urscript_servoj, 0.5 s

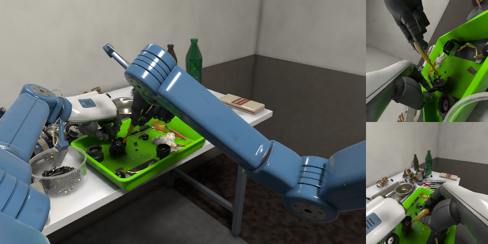R joints 36 13 -29 106 -16 -109 102, 829 -203 139, 53 14 -84, 25 -97 -1, 0, tips 21 52 177, 33 80 178, 8 65 173, -14 61 80, -31 59 72. L joints 67 -1 -54 33 104 -54 -100, 959 -167 51, 39 -38 -84, 19 93 -32, 0, tips 24 -54 176, 25 -80 177, 9 -64 89, -14 -61 79, -31 -59 73. Torso joints 291. Camera 205 203 492, 66 -61 -44, -68 -74 0
servoj([0.6358, 0.2255, -0.5060, 1.8491, -0.2767, -1.9073, 1.7849]) # right
rq_move(255) # right
set_thumb([0.021, 0.052, 0.177]) # right
set_index([0.033, 0.080, 0.178]) # right
set_middle([0.008, 0.065, 0.173]) # right
set_ring([-0.014, 0.061, 0.080]) # right
set_little([-0.031, 0.059, 0.072]) # right
servoj([1.1608, -0.0203, -0.9482, 0.5779, 1.8124, -0.9417, -1.7487]) # left
rq_move(255) # left
set_thumb([0.024, -0.054, 0.176]) # left
set_index([0.025, -0.080, 0.177]) # left
set_middle([0.009, -0.064, 0.089]) # left
set_ring([-0.014, -0.061, 0.079]) # left
set_little([-0.031, -0.059, 0.073]) # left
set_torso([0.291])

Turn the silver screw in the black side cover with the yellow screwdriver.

servoj([0.6331, 0.2298, -0.5008, 1.8489, -0.2733, -1.9021, 1.7826]) # right
set_thumb([0.026, 0.074, 0.169]) # right
set_index([0.029, 0.060, 0.170]) # right
set_middle([0.008, 0.064, 0.172]) # right
set_ring([-0.015, 0.060, 0.080]) # right
servoj([1.1588, -0.0253, -0.9496, 0.5652, 1.8106, -0.9416, -1.7572]) # left
set_thumb([0.028, -0.076, 0.168]) # left
set_index([0.028, -0.054, 0.166]) # left
set_middle([0.009, -0.065, 0.089]) # left
set_ring([-0.015, -0.061, 0.079]) # left
